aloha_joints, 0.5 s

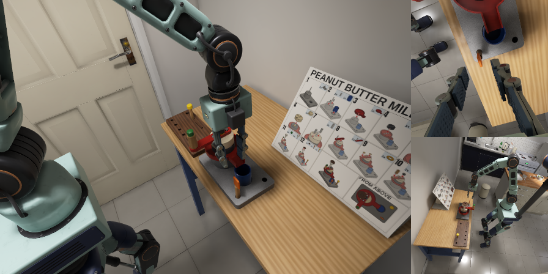R joints 20 21 1 116 -1 43 -97, 434 -141 200, 1 -1 -100, 98 -19 1, 40. Torso joints 409. Base. Camera 190 -466 640, 36 65 -67, 79 -59 -16
[0.348, 0.363, 0.018, 2.016, -0.015, 0.756, -1.696, 0.29, 0.409, 0.000, 0.000, 0.000]

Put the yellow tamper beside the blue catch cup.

[0.174, 0.248, 0.044, 1.899, -0.016, 0.998, -1.313, 0.29, 0.409, 0.000, 0.000, 0.000]
